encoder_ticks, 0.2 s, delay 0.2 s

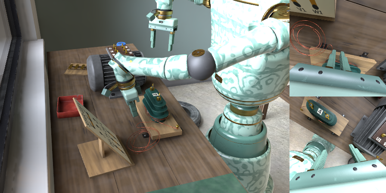R joints 106 46 -90 135 126 -104 77, 362 -143 260, 7 7 -100, 71 -71 0, 70. L joints 82 6 -89 55 119 -106 -97, 537 49 79, -21 -1 -98, 1 -100 0, 14. Torso joints 294. Base. Camera 788 1015 716, -25 -83 -49, -96 29 0
3256,2569,1026,3582,3481,862,2923,70,2979,2120,1040,2674,3402,843,940,14,294,0,0,2048

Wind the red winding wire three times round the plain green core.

3256,2569,1026,3582,3481,862,2924,70,2951,2172,1039,2747,3366,868,920,14,294,0,0,2048
